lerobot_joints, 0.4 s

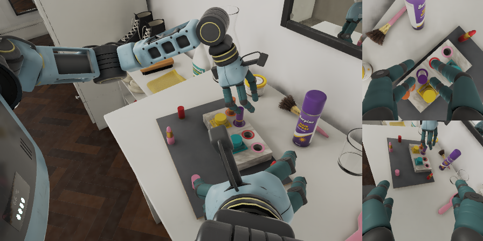R joints 28 36 -8 136 73 -94 62, 424 -111 252, 39 64 -66, 92 -23 32, 112, tips 19 -66 131, 19 66 131, -19 66 131, -19 -66 131. L joints 50 34 -37 90 58 -89 82, 588 181 116, 30 -27 -92, -66 -75 1, 28, tips 19 22 131, 19 -22 131, -19 -21 131, -19 22 131. Torso joints 622. Camera 305 -282 572, 16 71 -69, 95 -31 -10
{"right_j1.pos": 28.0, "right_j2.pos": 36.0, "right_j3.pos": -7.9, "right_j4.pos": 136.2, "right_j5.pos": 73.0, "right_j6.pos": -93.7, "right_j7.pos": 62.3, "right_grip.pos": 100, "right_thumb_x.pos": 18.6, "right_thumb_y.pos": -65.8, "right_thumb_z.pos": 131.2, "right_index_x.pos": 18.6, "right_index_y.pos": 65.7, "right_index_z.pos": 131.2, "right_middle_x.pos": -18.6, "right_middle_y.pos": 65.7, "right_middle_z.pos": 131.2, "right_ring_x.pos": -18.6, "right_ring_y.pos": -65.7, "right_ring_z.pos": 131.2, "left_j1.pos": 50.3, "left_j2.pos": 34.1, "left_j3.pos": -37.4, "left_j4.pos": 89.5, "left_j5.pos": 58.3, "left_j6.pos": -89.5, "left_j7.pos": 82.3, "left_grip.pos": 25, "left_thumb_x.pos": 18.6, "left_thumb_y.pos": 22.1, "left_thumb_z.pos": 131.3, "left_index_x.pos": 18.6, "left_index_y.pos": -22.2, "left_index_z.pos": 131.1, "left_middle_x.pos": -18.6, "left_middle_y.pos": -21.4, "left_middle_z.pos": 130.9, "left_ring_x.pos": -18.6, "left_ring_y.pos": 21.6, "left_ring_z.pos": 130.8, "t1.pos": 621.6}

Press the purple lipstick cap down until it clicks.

{"right_j1.pos": 27.8, "right_j2.pos": 36.0, "right_j3.pos": -7.8, "right_j4.pos": 136.3, "right_j5.pos": 72.9, "right_j6.pos": -93.6, "right_j7.pos": 62.2, "right_grip.pos": 100, "right_thumb_x.pos": 18.6, "right_thumb_y.pos": -65.8, "right_thumb_z.pos": 131.2, "right_index_x.pos": 18.6, "right_index_y.pos": 65.7, "right_index_z.pos": 131.2, "right_middle_x.pos": -18.6, "right_middle_y.pos": 65.7, "right_middle_z.pos": 131.2, "right_ring_x.pos": -18.6, "right_ring_y.pos": -65.7, "right_ring_z.pos": 131.2, "left_j1.pos": 51.4, "left_j2.pos": 34.6, "left_j3.pos": -38.0, "left_j4.pos": 89.7, "left_j5.pos": 59.3, "left_j6.pos": -89.8, "left_j7.pos": 82.8, "left_grip.pos": 11, "left_thumb_x.pos": 18.6, "left_thumb_y.pos": 13.3, "left_thumb_z.pos": 131.2, "left_index_x.pos": 18.6, "left_index_y.pos": -13.6, "left_index_z.pos": 131.1, "left_middle_x.pos": -18.6, "left_middle_y.pos": -12.9, "left_middle_z.pos": 130.9, "left_ring_x.pos": -18.6, "left_ring_y.pos": 14.8, "left_ring_z.pos": 130.8, "t1.pos": 622.5}
